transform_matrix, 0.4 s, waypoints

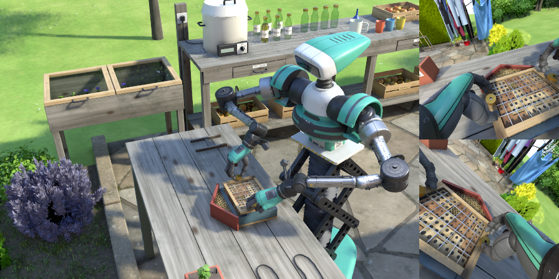R 429 -89 109, 1 0 -100, 98 -20 1, 27, tips 17 29 123, 24 70 125, 7 71 125, -10 40 66, -22 39 58. L 481 106 98, -7 -50 -86, -95 29 -9, 52, tips 15 -14 125, 24 -80 126, 7 -80 125, -10 -40 66, -21 -39 59. Base. Camera 1414 1174 1263, -48 -71 -52, -82 57 -4
right matrix: 0.200 0.980 0.008 0.429 0.980 -0.200 0.002 -0.089 0.003 0.008 -1.000 0.109; gripper: 0.027; thumb: 0.017 0.029 0.123; index: 0.024 0.070 0.125; middle: 0.007 0.071 0.125; ring: -0.010 0.040 0.066; little: -0.022 0.039 0.058
left matrix: -0.291 -0.954 -0.074 0.481 -0.815 0.288 -0.502 0.106 0.500 -0.085 -0.862 0.098; gripper: 0.052; thumb: 0.015 -0.014 0.125; index: 0.024 -0.080 0.126; middle: 0.007 -0.080 0.125; ring: -0.010 -0.040 0.066; little: -0.021 -0.039 0.059
base: 0.000 0.000 0.000

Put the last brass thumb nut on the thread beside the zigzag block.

right matrix: -0.615 0.788 -0.002 0.426 0.788 0.615 -0.002 -0.089 0.000 -0.003 -1.000 0.102; gripper: 0.036; thumb: 0.015 0.020 0.125; index: 0.024 0.070 0.126; middle: 0.006 0.070 0.126; little: -0.021 0.040 0.059
left matrix: -0.295 -0.953 -0.069 0.481 -0.817 0.289 -0.499 0.106 0.496 -0.091 -0.864 0.090; gripper: 0.054; thumb: 0.006 -0.011 0.124
